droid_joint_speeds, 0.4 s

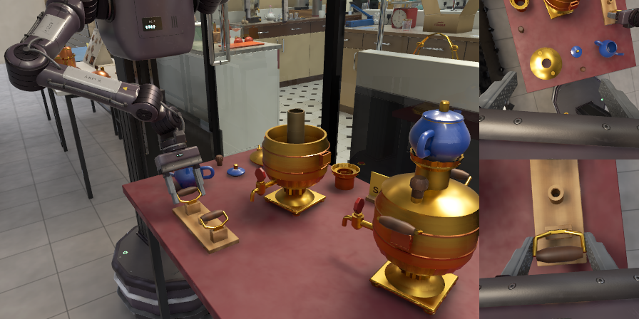R joints 52 46 -87 99 -41 -51 -53, 507 -174 54, 50 -7 -87, -14 -99 0, 65. L joints 41 114 -2 141 -69 39 -53, 343 261 462, 33 -28 -90, -42 -90 13, 110. Torso joints 753. Base. Camera 1295 -607 540, -73 56 -40, 62 78 -4

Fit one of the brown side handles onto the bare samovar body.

[0.02, 0.04, 0.10, 0.09, -0.19, -0.02, 0.11, 0.50, 0.01, 0.00, 0.00, 0.00, 0.00, 0.00, 0.00, 0.00, 0.000, 0.000, 0.000, 0.000]
